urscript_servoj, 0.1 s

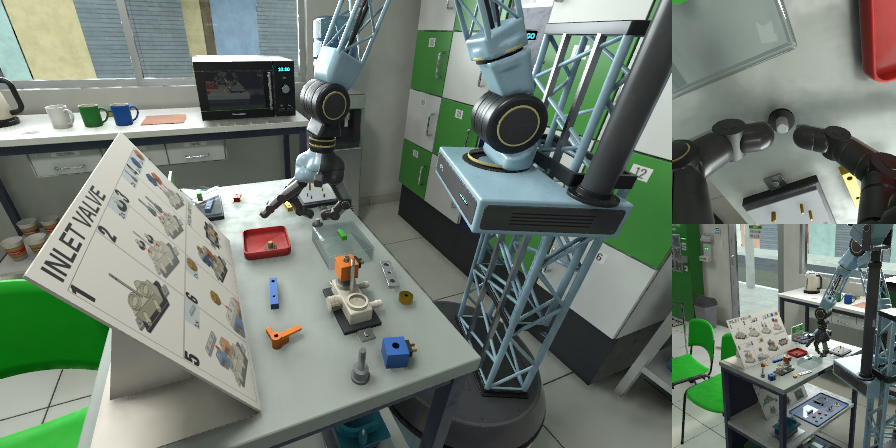R joints 1 22 17 135 -19 22 34, 510 110 22, 6 0 -100, 100 -2 6, 16, tips 0 -21 157, 30 125 157, 0 18 160, -30 122 159. Torso joints 491. Camera 446 834 427, 2 -86 -50, -100 -4 2
servoj([0.0098, 0.3786, 0.2894, 2.3560, -0.3380, 0.3788, 0.5896])
rq_move(229)
set_thumb([0.000, -0.021, 0.157])
set_index([0.030, 0.125, 0.157])
set_middle([0.000, 0.018, 0.160])
set_ring([-0.030, 0.122, 0.159])
set_torso([0.491])

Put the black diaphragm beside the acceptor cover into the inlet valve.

servoj([-0.0020, 0.3914, 0.2762, 2.3590, -0.3505, 0.3611, 0.6013])
rq_move(243)
set_thumb([0.000, -0.016, 0.157])
set_index([0.030, 0.124, 0.157])
set_middle([0.000, 0.014, 0.160])
set_ring([-0.030, 0.125, 0.157])
